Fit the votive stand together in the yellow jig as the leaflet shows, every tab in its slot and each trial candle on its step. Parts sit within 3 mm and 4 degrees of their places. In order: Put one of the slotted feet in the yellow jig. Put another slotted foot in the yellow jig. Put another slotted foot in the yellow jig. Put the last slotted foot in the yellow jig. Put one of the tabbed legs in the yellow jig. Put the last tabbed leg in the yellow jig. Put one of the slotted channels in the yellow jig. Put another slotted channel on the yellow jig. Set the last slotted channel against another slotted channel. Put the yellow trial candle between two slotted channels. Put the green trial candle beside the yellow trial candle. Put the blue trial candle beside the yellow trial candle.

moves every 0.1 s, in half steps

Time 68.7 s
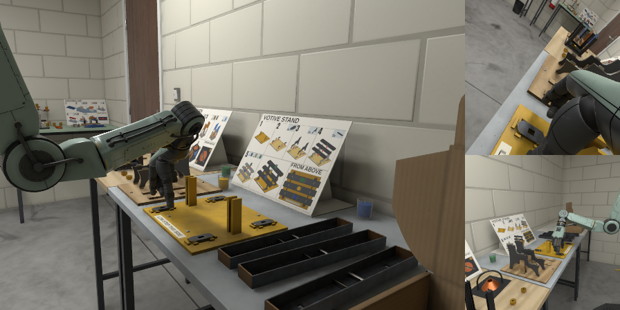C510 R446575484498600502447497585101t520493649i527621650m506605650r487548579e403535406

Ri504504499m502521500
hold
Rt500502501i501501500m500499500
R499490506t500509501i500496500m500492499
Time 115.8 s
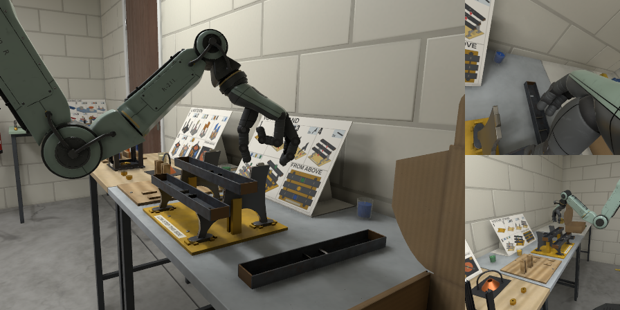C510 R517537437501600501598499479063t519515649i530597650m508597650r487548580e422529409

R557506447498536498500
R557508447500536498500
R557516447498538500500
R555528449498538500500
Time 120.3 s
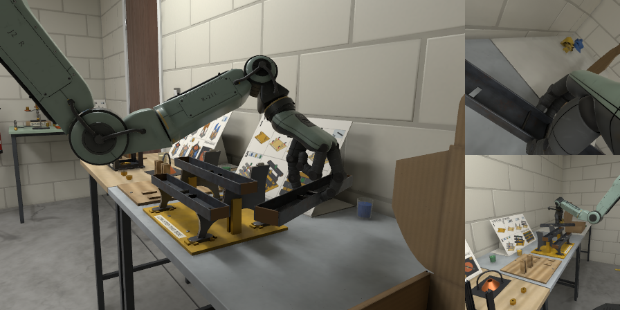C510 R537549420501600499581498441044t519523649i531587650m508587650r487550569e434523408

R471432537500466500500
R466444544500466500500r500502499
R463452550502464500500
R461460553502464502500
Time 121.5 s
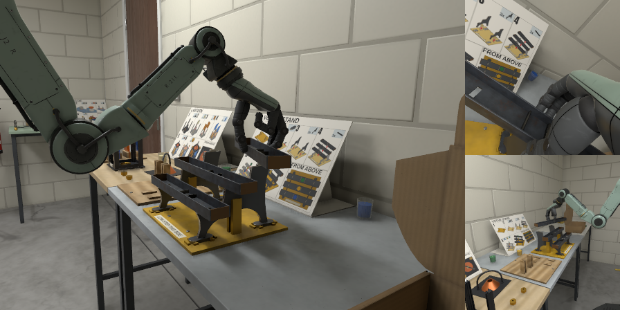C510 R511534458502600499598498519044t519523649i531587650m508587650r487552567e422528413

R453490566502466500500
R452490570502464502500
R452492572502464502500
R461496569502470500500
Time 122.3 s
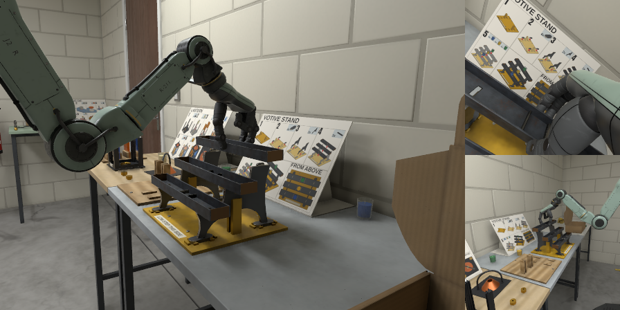C510 R497536481502600500584499554044t519523649i531587650m508587650r487552567e418528417

hold
hold
hold
R500500498502500502500
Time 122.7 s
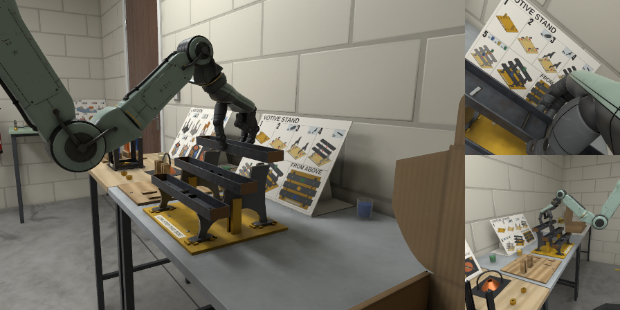C510 R497536481501600501584498554044t519523649i531587650m508587650r487552567e418528417

R501506496
R501508496502502502500
R498508498
R498508498
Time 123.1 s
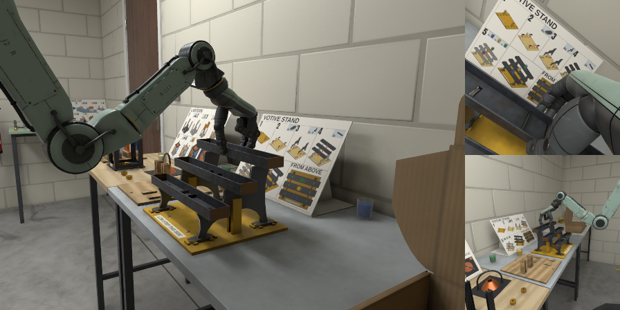C510 R498539480500600502585499553044t519523649i531587650m508587650r487552567e417529416

R498508500
hold
hold
R498496498
hold
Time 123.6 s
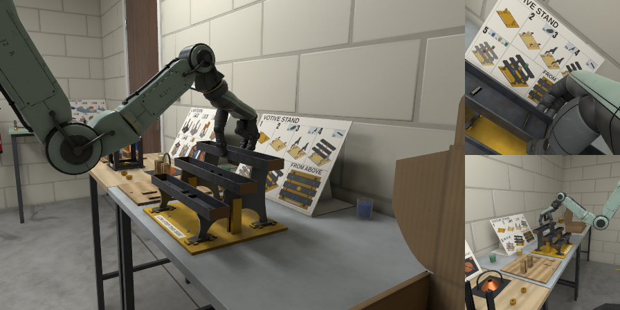C510 R498540480500600502585499553044t519523649i531587650m508587650r487552567e416529416

hold
R498500500t502516497i499492498m500493498
Rt500499500i500499500m500499500
R498498498i500501500m500501500
R498494498t500499500
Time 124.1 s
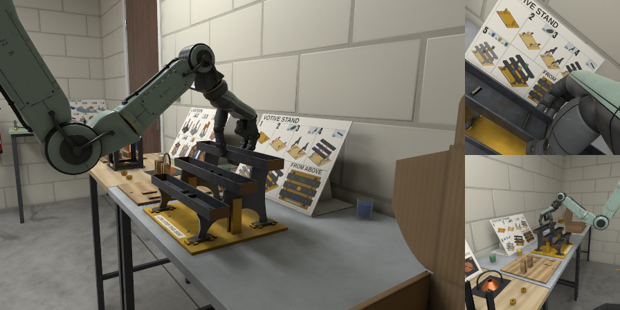C510 R498540480500600502585499553048t519521649i531588650m508589650r487552567e416529416

R498478500i500501500m500501500
R499462504498498500500t500499500
R505460525496494497500t500495500i500504500m500504500r500500501
R513470554495492495500i500506500m500505500r500498505
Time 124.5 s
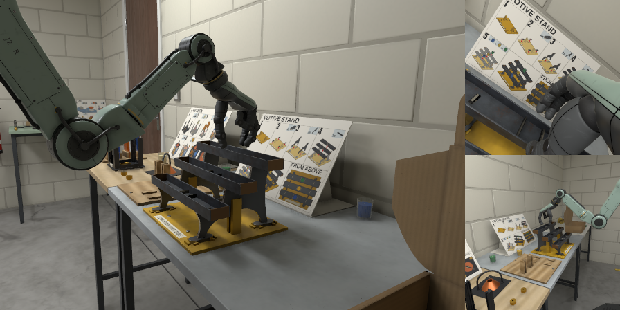C510 R498533482501600501584499555051t519520649i531590650m508590650r487552568e420527419

R512484580491488495500i500505500r500499506
R505496598489484492500t500499500r500499506
R495500602489484491500r500499506
R483500601491484489500r500498505
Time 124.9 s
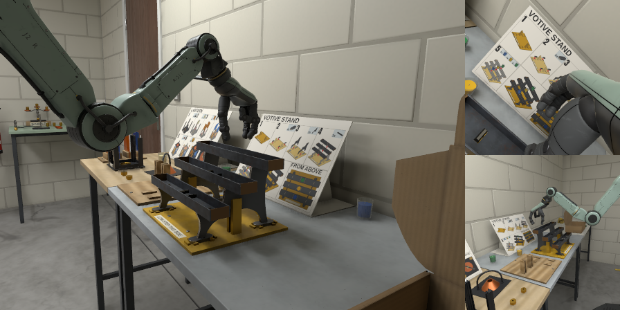C510 R500532502506600493577500563059t519517649i531595650m508595650r487550575e424520432

R477500600491482489500r500498504
R475504600489480489500r500499503
R475512600492480487500
R475522596492482487500
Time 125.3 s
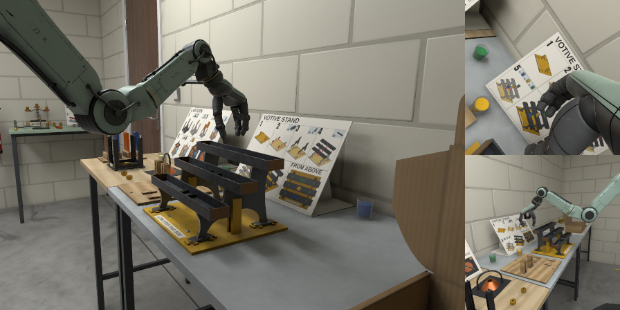C510 R495533524516598486567500574059t519517649i531595650m508595650r487548580e423513444

R475542585492482487500
R478560576494482487500
R482580558496482487500
R487590541496482487500
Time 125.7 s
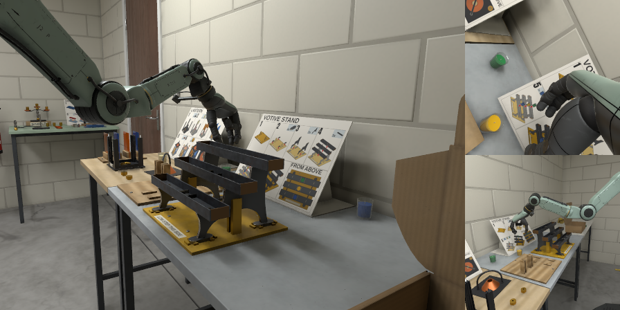C510 R491545541527595482557500582059t519517649i531595650m508595650r487548580e419509452

R491598523495484489500
R494592513497486490500
R495574505499488492500
R498550500501492494500
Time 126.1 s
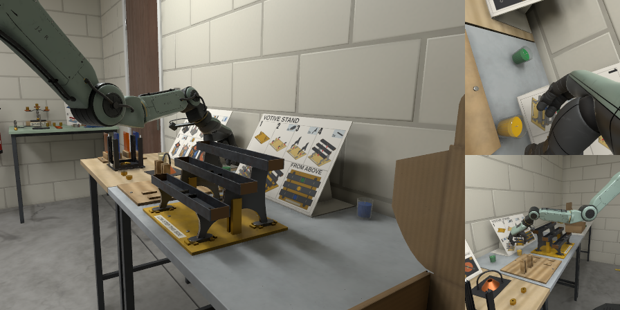C510 R490564545535592481548499588059t519517649i531595650m508595650r487548580e417510452

R500526498
hold
R500502498
hold
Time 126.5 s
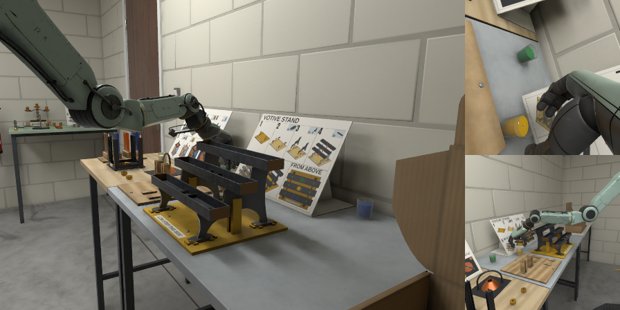C510 R490567545537591483547498588059t519517649i531595650m508595650r487548580e416511451

hold
hold
R494516501t501502500i500499500m500499500
R489532505t501506499i500497499m500497499r500500498
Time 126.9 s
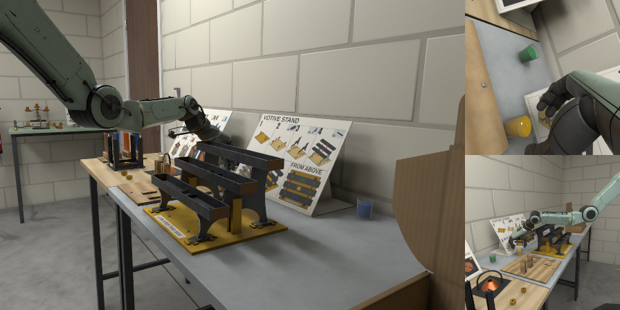C510 R489570545536591483547498588057t519517649i531594650m508594650r487548580e416511451

R490540503t500502500i500499500m500499500r500500499
R496534503r500500501
R498522502r500500501
Rt500499500
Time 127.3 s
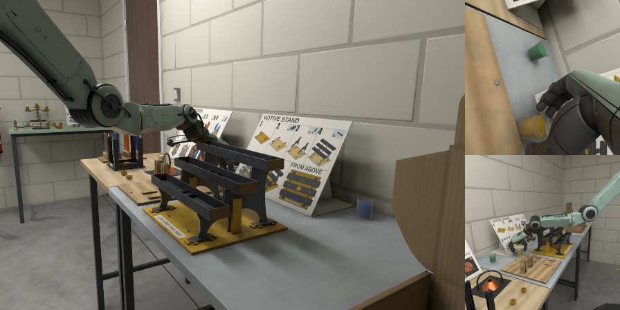C510 R488576546537591482547498588055t519519649i531594650m508593650r487548580e416510452

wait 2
Rt500502500i500498500m500498500
Rt500505500i500495500m500495500
Ri500495500m500495500
Rt500504500i500495500m500495500
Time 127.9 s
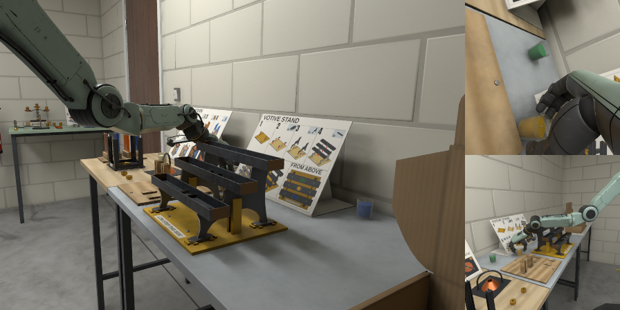C510 R488576546537591483547498588048t519522649i531590650m508589650r487548580e416510452

Rt500504500i500495500m500495500
Ri500495500m500495500
Rt500504500i500495500m500495500
Rt500504500i500495500m500494500
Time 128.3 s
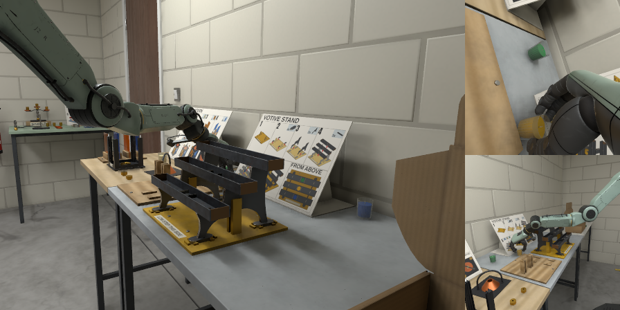C510 R488576546537591483547498588039t519526649i531584650m508584650r487548580e416510452

Rt500501500i500495500m500499500
Rt500499500i500498500
Rt500505499i500498499m500497498r500500499
Rt501510498i499497499m500495498r500500497
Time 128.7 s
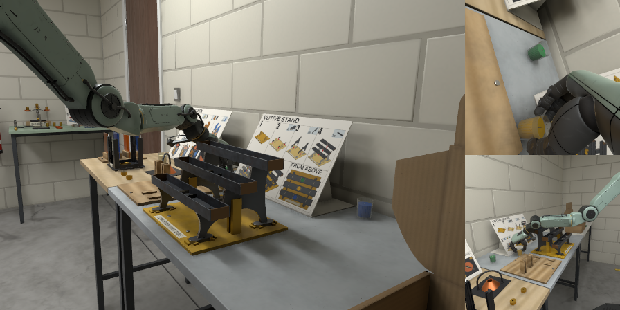C510 R488576546537591483547498588037t519525649i531582650m508583650r487548580e416510452

R500496498r500500496
R500478498
R500456500500498500500i500496499r500500497
R498432498498494500500t500508499r500500497
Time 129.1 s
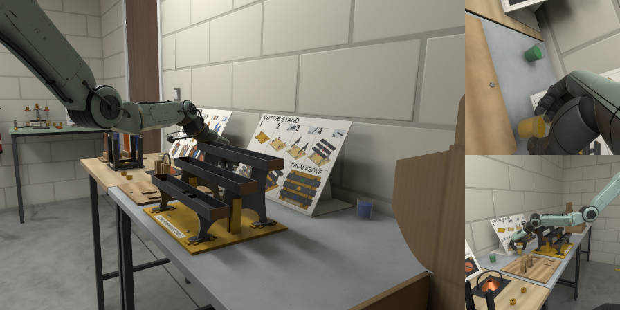C510 R488571546537591483546498589035t520527648i531582650m508582650r487548575e415511451

R499412494498490500500m500495499r500500497
R500400488500482500500t500510498r500501497
R500396482500476500500t500511498i499495499m500494499r500501497
R499396474500474502500t501512498r500501497
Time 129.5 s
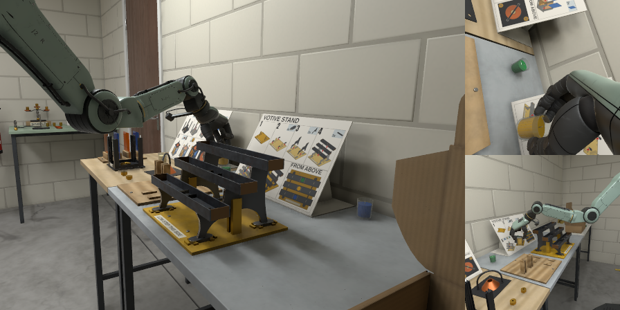C510 R487550543539591488534498594035t520527648i531581650m508582650r487549572e416514448

R498398466498472502500r500501497
R497406449498470502500r500501497
R496416435500470502500r500501498
R495438417500470502500
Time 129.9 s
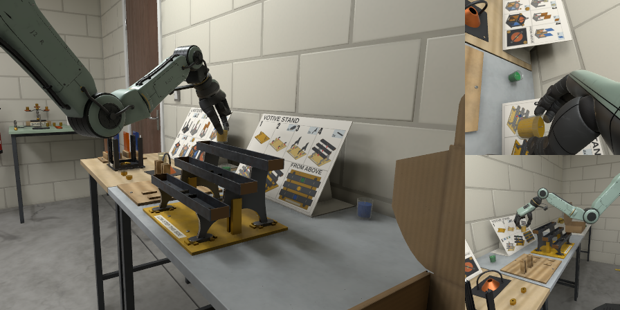C510 R486529533541591498512497599035t520527649i531581650m508582650r487551568e420516442

R495460400498470502500
R494482394498472502500
R494494392498472502500
R494500390498474502500
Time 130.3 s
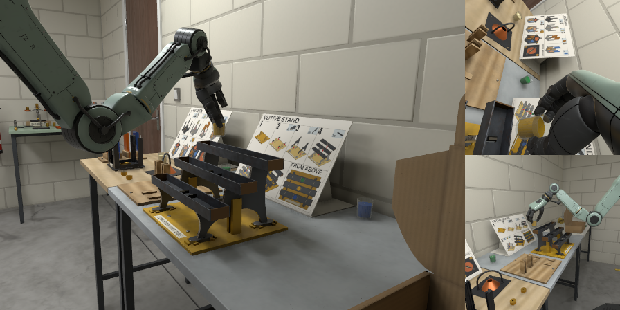C510 R485523511541591507489497599035t520527649i531581650m508582650r487551568e421522429

R492500390498480502500
R492498392498488502500
R490496394
R488502395
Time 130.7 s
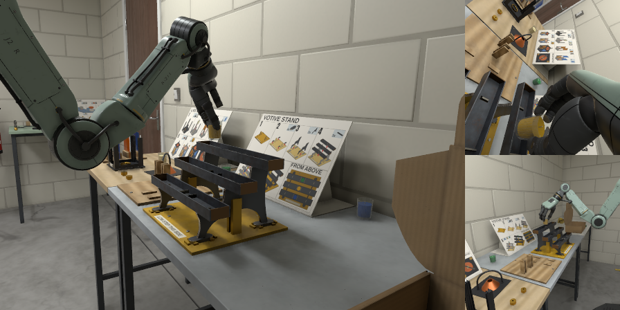C510 R482523487540591512478497598035t520527649i531581650m508582650r487551568e419528416

R486514403
R491542428
R496564455
R497558479
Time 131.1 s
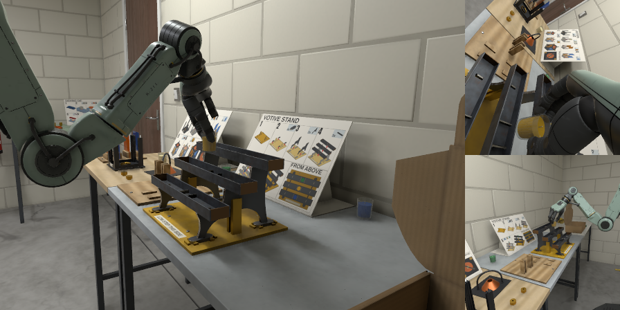C510 R480531471540591511478497598035t520527649i531581650m508582650r487551568e411533405

R499538494
R500520498
hold
hold
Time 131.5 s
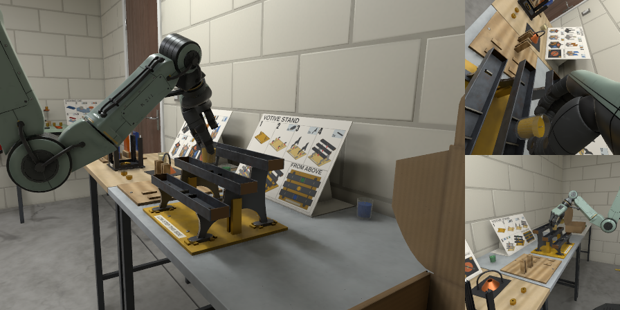C510 R480536470539591510479498598035t520527649i531581650m508582650r487551568e408534403

hold
hold
R502504502
R503512504
